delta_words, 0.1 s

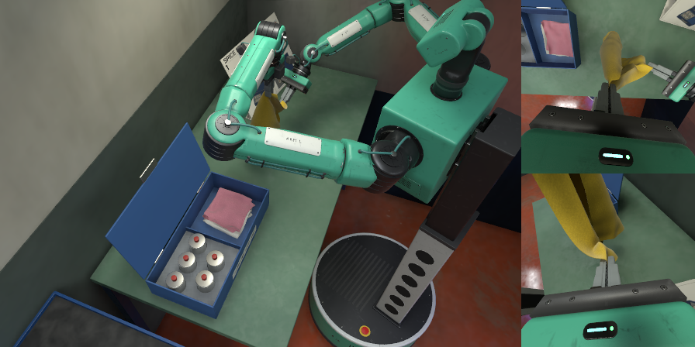R 75 1056 1172, -51 62 -60, -77 -1 64, 2. L 22 887 1040, 0 100 -1, 49 1 87, 2. Base. Camera 2135, -1 78 62, 100 1 0

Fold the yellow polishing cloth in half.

R right 1 up 9 away 8 tipaway 3 ccw 2 tipright 2 close 2 L left 3 down 5 near 2 cw 9 close 2 B500500500
